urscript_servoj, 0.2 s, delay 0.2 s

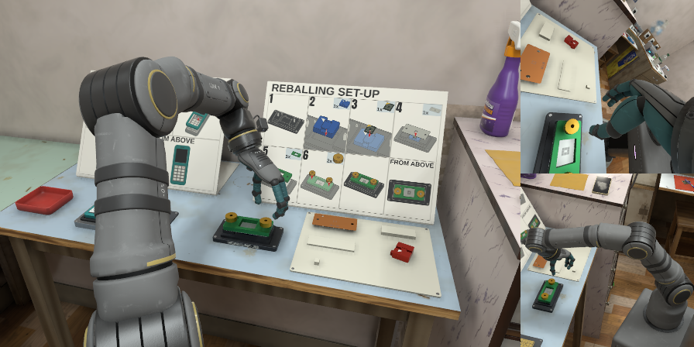R joints -49 32 -33 85 -12 90 128, 448 88 100, 0 1 -100, -33 -94 -1, 48, tips 12 9 104, 20 70 105, 5 70 106. Torso joints 428. Base. Camera -111 -244 504, 75 47 -46, 53 -85 -1
servoj([-0.8570, 0.5600, -0.5798, 1.4798, -0.2072, 1.5777, 2.2387])
rq_move(102)
set_thumb([0.012, 0.009, 0.104])
set_index([0.020, 0.070, 0.105])
set_middle([0.005, 0.070, 0.106])
set_torso([0.428])
set_base([0.000, 0.000, 0.0000])

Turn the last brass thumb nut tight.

servoj([-0.9582, 0.3179, -0.5681, 1.7531, -0.4467, 1.3652, 2.0387])
rq_move(100)
set_thumb([0.012, 0.009, 0.105])
set_base([0.000, 0.000, 0.0001])
